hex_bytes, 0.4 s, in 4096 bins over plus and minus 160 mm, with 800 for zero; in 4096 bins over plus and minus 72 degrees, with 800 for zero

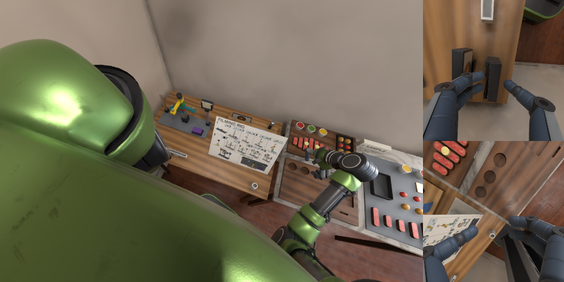R 466 709 209, 8 100 1, 32 -2 -95, 46, tips 0 -32 129, 12 31 131, -12 31 131. L -421 942 435, 0 100 0, -37 0 -93, 33, tips 0 26 145, 12 -24 146, -12 -24 146. Base. Camera 1029, 0 90 43, 100 0 0

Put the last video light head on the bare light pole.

800800800800800800A2880080080080080080080080080080480180E800800800D3F8007C47FF800831800800837800800800800
